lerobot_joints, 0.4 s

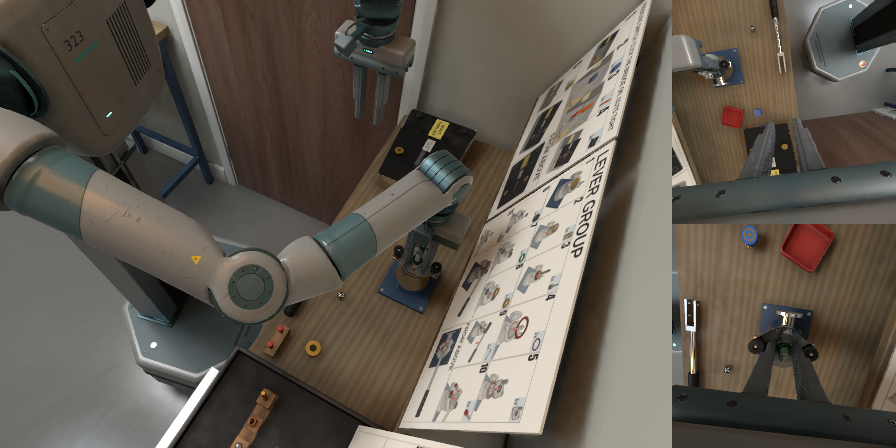R joints 65 9 -67 68 -120 96 154, 695 -22 114, 0 0 -100, 98 -20 0, 27. L joints 113 34 -112 115 104 -75 -26, 535 148 317, 0 0 -100, -98 21 0, 28. Torso joints 847. Base. Camera 661 -497 903, -16 54 -83, 96 29 0
{"right_j1.pos": 65.0, "right_j2.pos": 8.5, "right_j3.pos": -67.0, "right_j4.pos": 67.9, "right_j5.pos": -120.1, "right_j6.pos": 96.5, "right_j7.pos": 154.2, "right_grip.pos": 21, "left_j1.pos": 113.4, "left_j2.pos": 34.4, "left_j3.pos": -111.8, "left_j4.pos": 115.3, "left_j5.pos": 104.1, "left_j6.pos": -74.7, "left_j7.pos": -26.5, "left_grip.pos": 22, "t1.pos": 846.7, "forward.pos": 0.0, "left.pos": 0.0, "turn_left.pos": 0.0}

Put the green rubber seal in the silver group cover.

{"right_j1.pos": 66.4, "right_j2.pos": 8.6, "right_j3.pos": -66.3, "right_j4.pos": 69.2, "right_j5.pos": -119.1, "right_j6.pos": 98.4, "right_j7.pos": 155.1, "right_grip.pos": 21, "left_j1.pos": 113.4, "left_j2.pos": 34.4, "left_j3.pos": -111.9, "left_j4.pos": 115.3, "left_j5.pos": 104.1, "left_j6.pos": -74.7, "left_j7.pos": -26.5, "left_grip.pos": 22, "t1.pos": 846.9, "forward.pos": 0.0, "left.pos": 0.0, "turn_left.pos": 0.0}
